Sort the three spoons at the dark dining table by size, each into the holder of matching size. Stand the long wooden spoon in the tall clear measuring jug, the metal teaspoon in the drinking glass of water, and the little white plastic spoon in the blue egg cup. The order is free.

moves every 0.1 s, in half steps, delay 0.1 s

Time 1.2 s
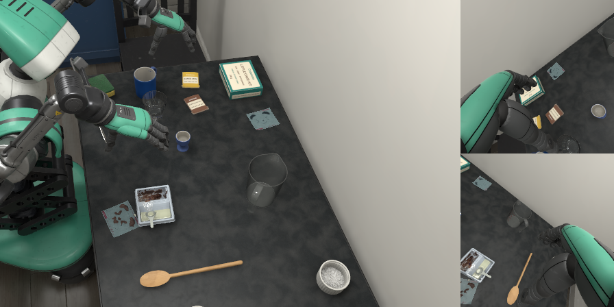C552 R473689400500600500596500528096t515488623i521606624m504606625r487607622l472604602e396701373 L486705500499600499404499472096t515512623i521394624m504394625r487393622l472396602e413694553

hold
Rm500498500
Ri498500500m500481499r500489501l500498501
Ri496500500m500456485r500458494l502476507
Ri495500500m502446462r502437467l506446496
Rm502461457r503451448l507440468
Ri498500500m502484471l505464455
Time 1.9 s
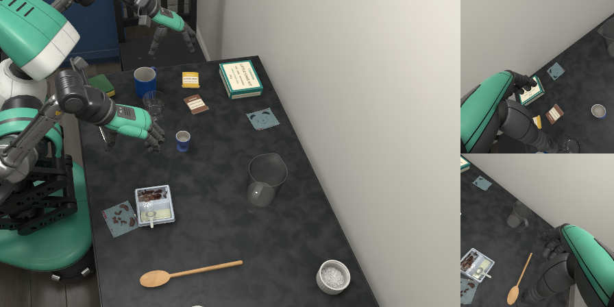C552 R473689400500600500596500528080t515488623i517606624m504559608r488560612l475574609e396701373 L486705500499600499404499472096t515512623i521394624m504394625r487393622l472396602e413694553

Rl501490466
Rm500499494l500501485
Rm500500495r500500498l501500496
Rr500501496l500501497 Lm500502500
Rr500500498l500500499 Li498500500m500519499r500511501l500502501
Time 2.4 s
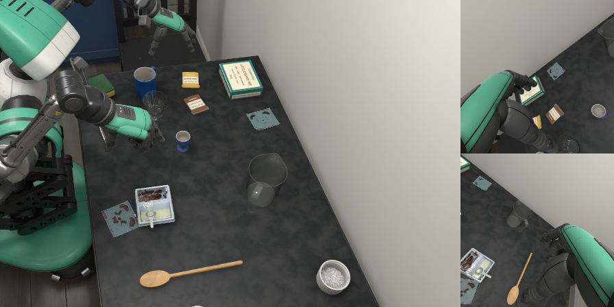C552 R473689400500600500596500528072t515488623i515606624m506543576r490539570l479538561e396701373 L486705500499600499404499472096t515512623i521394624m504394625r487393622l472396602e413694553

Rr500500498l500501499 Li496500500m500544485r500542494l502524507
Rr500501499 Li495500500m501554462r502563467l506554496
Rr500501499 Lm502539457r503549448l507560468
Li498500500m502516471r502521458l504536455
Ll501510466
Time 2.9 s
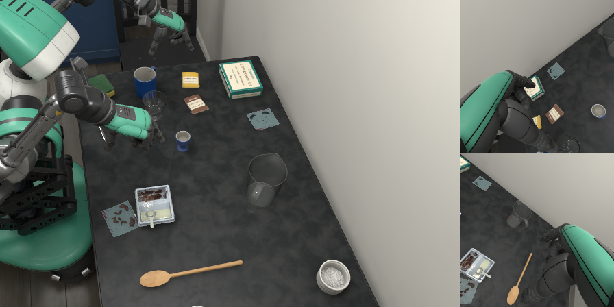C552 R473689400500600500596500528072t515488623i515606624m506544574r490540567l479539560e396701373 L486705500499600499404499472073t515512623i516396624m505453590r489458589l477452596e413694553

Lm500501494l500499487
Li500501500m500500495r500499495l501499494
R511522493500512500500t500506502i500495502 Lt500494502i500506502r500499496
R531558483500528500500t500511502i500489502 Lt500489501i500511501
R544584476500540500500t500511501i500489501 L500500500t500489501i500515498
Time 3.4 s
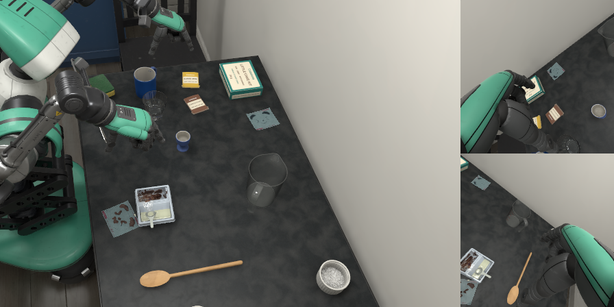C552 R474691400500600500597500525070t515489623i515604624m506544574r490540567l479539560e396702372 L485705500500600499404499472069t515511623i515397624m506456575r490460567l479461560e413694553

R548590471500544500500t500510499i500488496 Lt500490499i500511495
R546588474500544498500t500508495i500490491 Lt500491495i500510488
R544586476500542498500t500510490i500488484e499524488 L498498500t500489489i501511485
R546586476498542500500t501512483i501489486 Lt500489484i501511489
R546588474498544500500t500510487i501490492 Lt501490487i501510495
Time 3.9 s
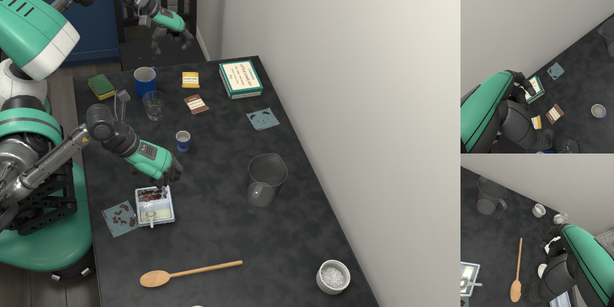C552 R486715393500600501599500486040t516507620i515582616m506544574r490540567l479539560e396712366 L486705500499600499404499472039t516492619i516420613m506456574r490460566l479461560e413694553

R546590474500544500500t500511492i501491498 Lt501489493i501509499
R546588474500544498500t500503498i500499499r500500499 Lt501490497
R546586476500542498500t501510497i501492497m500500498r500500497l500500498 Lt500498499i500502499
R546586476500542500500t500502500i500498500m501500500r500500499l500499500 Lt500494498i501507497m500500498r500499498l500500498
R546588476498544500500t500502500m500500501r500500501 Lt500500501i500501500m500500501r500499500l500499500
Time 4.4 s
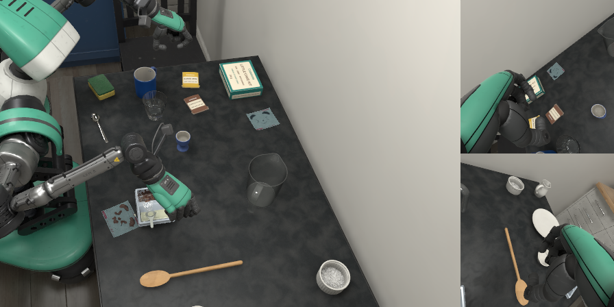C552 R498739386500600501586500448021t516522606i517570607m506544574r490540565l479539559e401713367 L486705500499600499404499472018t517477606i517432608m506456574r490460566l479461560e413694553

R546588476498544498500t501500501m500500501l500500501 Lt501497501m500500501r500500501l500500501
R548588475500542498500t501504498i501495498m500500499r500500499l500501499e556498517 Lt500496499i500503499m500500499r500501500l501500500
R548588475500542498500t500501500i500501500m499500500r499500500l500501500e561496524 Lt500499499i500499500m499500500r500501500l500501500
R546586476500544498500m500500501e567494532 Lm500500501
R546588478500544498500m500500501r500500501 Lm500500501
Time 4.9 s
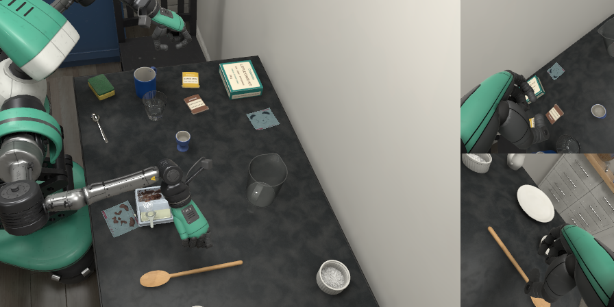C552 R511763379499600500558500419014t517526605i518567606m506543574r490540565l479539559e415713371 L485705500500600499404499472011t517472606i518435607m506457573r490460566l479461559e413694553

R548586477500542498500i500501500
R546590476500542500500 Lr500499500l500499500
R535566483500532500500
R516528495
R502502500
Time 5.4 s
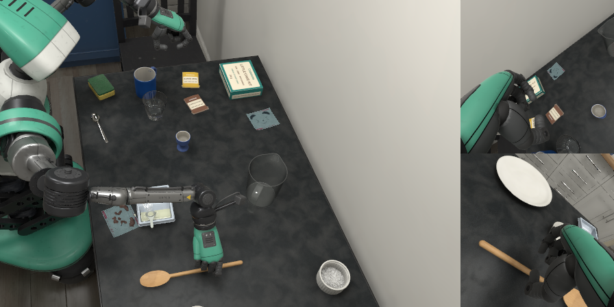C552 R523786372499600500524500403017t517525607i517570607m506543575r490540566l478540560e435714383 L486706500499600499404499472014t517474606i517433607m506457574r490460566l478461559e413694553

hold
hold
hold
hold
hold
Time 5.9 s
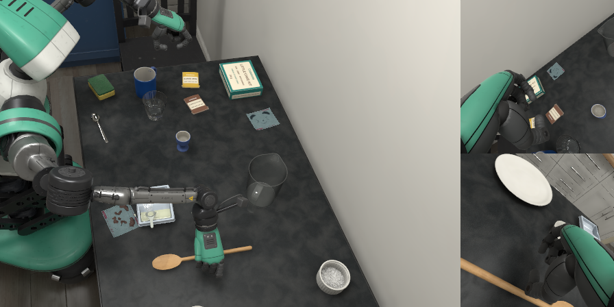C552 R523787372500600500523500403017t517525607i517570607m506543575r490540566l478540560e436714383 L486706500499600499404499472014t517474606i517433607m506457574r490459566l478461559e413694553

hold
R500500504
R515506531500502500500t500501500i500499500
R532516557t501506498i501495498m500500498r500500498l501500499
R534526561500502500500t500501500i500499500m500500499r500500499l501500500
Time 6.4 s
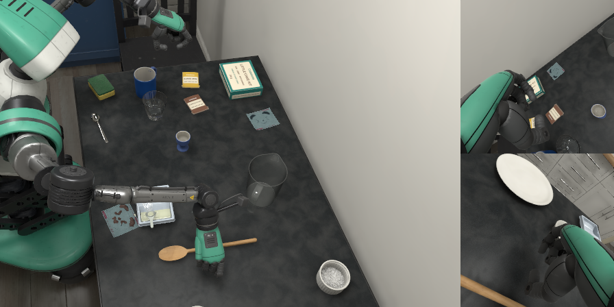C552 R524787375500600500522500403017t517525607i517570607m506543575r490540566l478540560e438714385 L485705500499600499404499472014t517474606i517433607m506457574r490459566l478461559e413694553

R525534550t500505499i500496499m500500499r500500499l500500499
R515538531t500499501i500500502m500500501r500500501l500500501
R507540515t500501500i500497500m500500501r500501500l500499500
R503536508t500497501i500501501r500500501
R500530502t500498500
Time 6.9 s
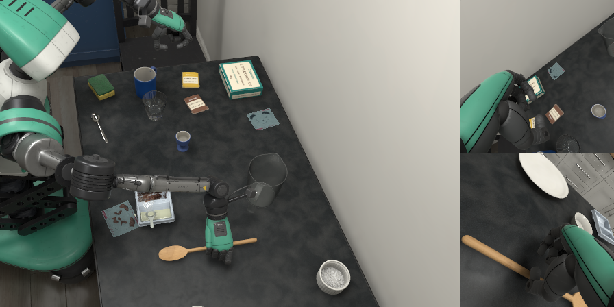C552 R530796386499600500521500402011t517529606i518566608m506543574r490540566l479539560e447717394 L486705500499600499404499472014t517474606i517433607m506457574r490459566l478461559e413694553

R500526498
Rt502495504
R500522496t502494506
Rt503494507
R498520496t503493507
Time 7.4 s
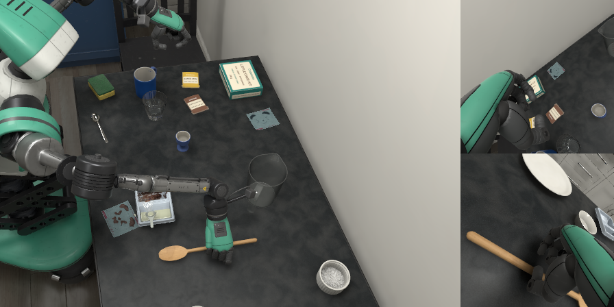C552 R531798386500600500521500402010t516530602i518567608m506543574r490540566l479539559e448718394 L485705500500600499404499472014t517474606i517433607m506457574r490459566l478461559e413694553

R498512496t504492508
R500506496
R500506498t503492507
Rt503492506
hold
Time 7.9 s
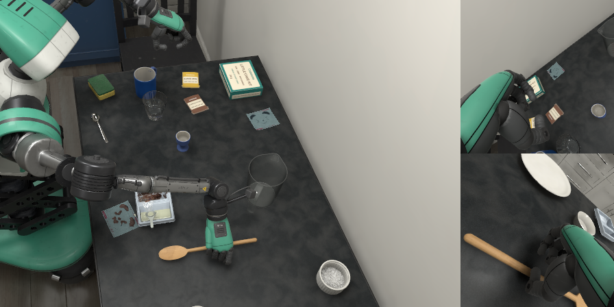C552 R530797386500600501521501402013t517527606i518567608m506543574r490540566l479539559e447717394 L485705500500600499404499472014t517474606i517433607m506457574r490459566l478461559e414695553

hold
R500502502t503492504i500501500
R500490504t503491504
R505484508500502498500t501493503
R507482513499502494500t499498500
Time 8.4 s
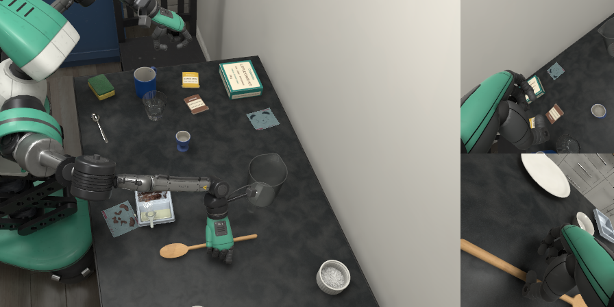C552 R531795387500600501521501402021t520520610i518568608m506543574r490540566l479539559e447717394 L486706500499600499404499472014t517474606i517433607m506457574r490459566l478461559e413695553

R512484523501502490500t498505497
R515490529503502488500t498506496
R510498519
R503500508500500496500
R500500500
